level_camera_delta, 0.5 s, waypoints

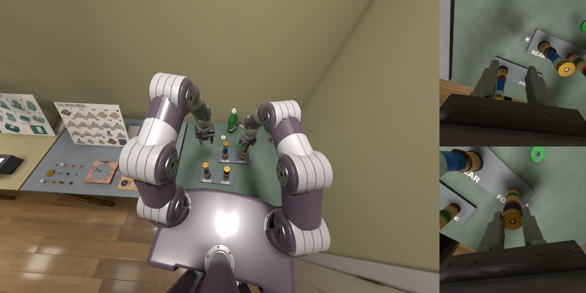R 154 758 454, 0 100 0, 67 0 74, 31. L -74 685 446, 0 100 0, 99 0 11, 46. Base. Camera 914, 0 86 52, 100 0 0

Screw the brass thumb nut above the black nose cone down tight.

R500500500500533500496 L500500500500500500500 B500500500
